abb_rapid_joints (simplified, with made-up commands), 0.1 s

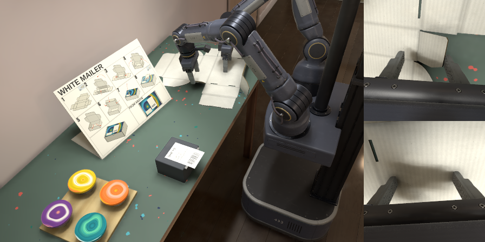R joints -11 31 9 103 -29 56 25, 439 -107 15, 1 0 -100, -22 98 0, 100. L joints -16 39 -4 79 -7 70 29, 514 97 59, -9 -17 -98, -22 96 -15, 70. Torso joints 357. Base. Camera -63 1113 872, 41 -61 -68, -87 -48 -9
T_ROB_R: MoveAbsJ [-11.4,31.3,9.3,103.5,-29.2,55.7,25.5], v10, fine, tool0;
T_ROB_R: g_MoveTo 99.8;
T_ROB_L: MoveAbsJ [-15.9,38.7,-3.8,79.2,-6.6,69.7,28.6], v10, fine, tool0;
T_ROB_L: g_MoveTo 70.2;
Set_torso [357.2];
Set_base [0.0,0.0,0.0];

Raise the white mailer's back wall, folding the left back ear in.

T_ROB_R: MoveAbsJ [-11.1,32.4,8.9,104.2,-29.8,54.4,25.3], v60, fine, tool0;
T_ROB_R: g_MoveTo 100.0;
T_ROB_L: MoveAbsJ [-16.0,42.6,-2.4,70.8,-3.3,78.4,29.7], v400, fine, tool0;
T_ROB_L: g_MoveTo 70.0;
Set_torso [356.1];
